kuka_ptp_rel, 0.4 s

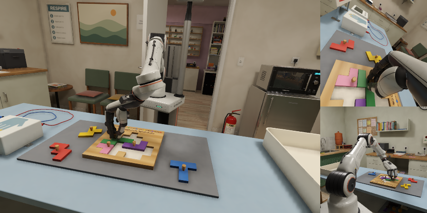R joints -27 50 67 -66 103 100, 679 167 50, 5 -4 -100, -8 -100 4, 4, tips 21 53 177, 34 78 179, 9 78 178, -14 58 86, -30 57 78. Torso joints 459. Base. Camera 1150 615 404, -84 -43 -32, -48 88 7

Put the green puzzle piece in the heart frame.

PTP_REL {A1 0.04, A2 -0.29, A3 0.41, A4 0.23, A5 -0.49, A6 0.39}
GRIP(2.4)
SET_thumb({thumb_x -1.1, thumb_y -5.0, thumb_z 1.4})
SET_index({index_x 1.0, index_y 4.4, index_z 1.7})
